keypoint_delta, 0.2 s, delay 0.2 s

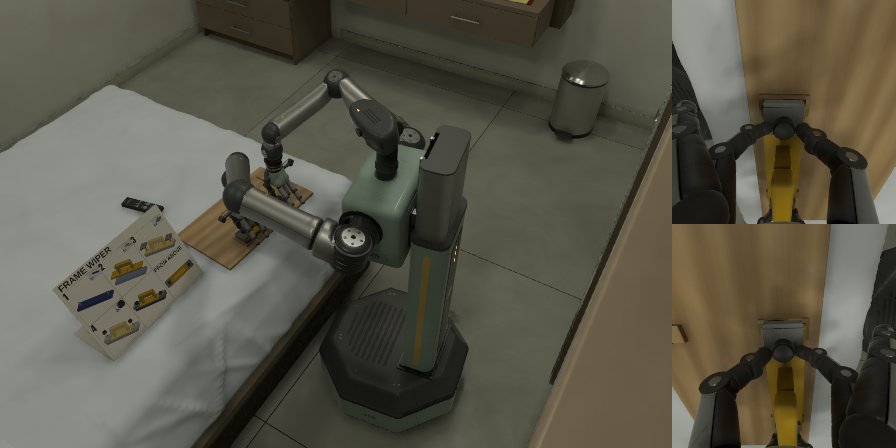R -272 1583 1687, 0 100 1, 83 1 -56, 26, tips 0 -23 144, 23 97 134, 0 20 146, -23 97 134. L -389 1583 1528, 1 100 0, -77 0 64, 25, tips 0 23 144, 23 -96 135, 0 -20 145, -23 -97 134. Base. Camera 1648, -2 72 70, 100 3 0

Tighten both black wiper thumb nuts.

R499500500501500465501500533t500504500i500503498m500492498r500504496 L500500500504501469497501535t500493498i500498498m500511497r500499499 B500500500
